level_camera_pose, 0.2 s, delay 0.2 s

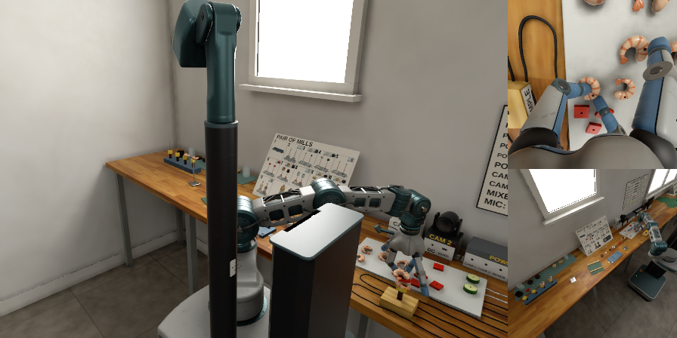R 524 676 925, 6 100 7, 98 -8 19, 14, tips 0 -18 157, 115 0 146, 0 15 157, -113 0 147. Base. Camera 1558, 1 33 94, 100 -2 0
R631669481506600507598492519014t500500500i500500500m500500500r500500500 B500500500

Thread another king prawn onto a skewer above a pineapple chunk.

R626654489501600501598499519000t500503499i497500502m500496498r501500501
